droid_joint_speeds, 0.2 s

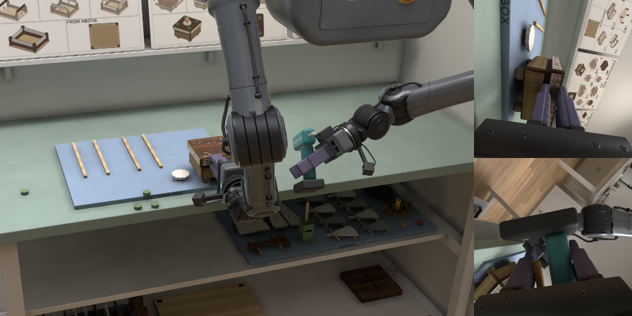R joints -13 39 -48 109 -43 0 37, 119 20 897, -14 91 -40, -80 14 59, 51. L joints -40 2 -18 85 21 45 -85, 274 164 858, 100 0 0, 0 0 100, 15. Torso joints 645. Base. Camera -1166 676 1630, 83 -33 -44, -35 -94 4

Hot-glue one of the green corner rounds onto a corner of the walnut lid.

[0.00, 0.00, 0.00, 0.00, 0.00, 0.00, 0.00, 0.47, -0.02, 0.00, 0.00, 0.00, 0.00, 0.02, 0.00, 0.94, 0.000, 0.000, 0.000, 0.00]
